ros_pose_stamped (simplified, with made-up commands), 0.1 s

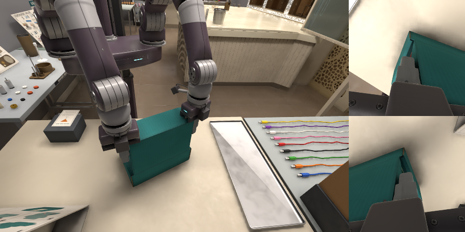R 524 -132 167, -1 0 -100, -18 -98 0, 0. L 525 118 168, -1 -1 -100, 16 -99 0, 0. Base. Camera 841 -179 581, -63 43 -64, 52 85 6
right_pose: {position: {x: 0.5241, y: -0.1319, z: 0.1672}, orientation: {x: 0.996, y: -0.089, z: -0.005, w: 0.001}}
right_gripper: {position: 0.0000}
left_pose: {position: {x: 0.5251, y: 0.1178, z: 0.1676}, orientation: {x: 0.997, y: 0.080, z: -0.005, w: 0.003}}
left_gripper: {position: 0.0000}
base: {forward: 0.0000, left: 0.0000, turn_left: 0.000}

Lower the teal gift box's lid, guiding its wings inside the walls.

right_pose: {position: {x: 0.5131, y: -0.1316, z: 0.1572}, orientation: {x: 0.996, y: -0.090, z: -0.004, w: 0.002}}
right_gripper: {position: 0.0003}
left_pose: {position: {x: 0.5141, y: 0.1180, z: 0.1576}, orientation: {x: 0.997, y: 0.080, z: -0.001, w: 0.001}}
left_gripper: {position: 0.0003}
